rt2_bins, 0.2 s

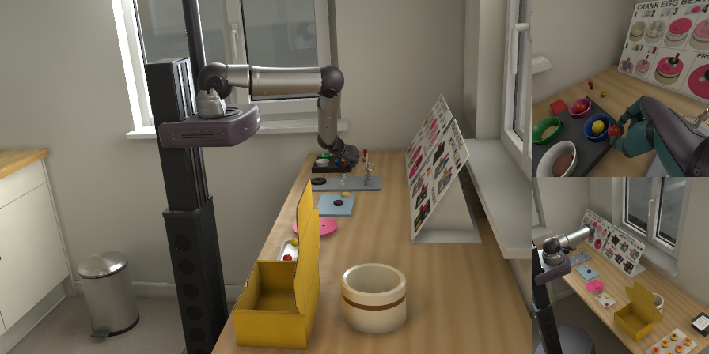R 367 526 47, -30 56 -78, 88 47 0, 8, tips 15 29 125, 16 62 126, 6 44 68, -10 41 61, -21 40 55. Base. Camera 692 -1524 719, -30 90 -32, 96 28 -10

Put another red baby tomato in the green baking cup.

0 129 128 132 128 128 128 254 128 128 128 128 128 128 128 128 128 128 128 128 128 128 128 128 128 128
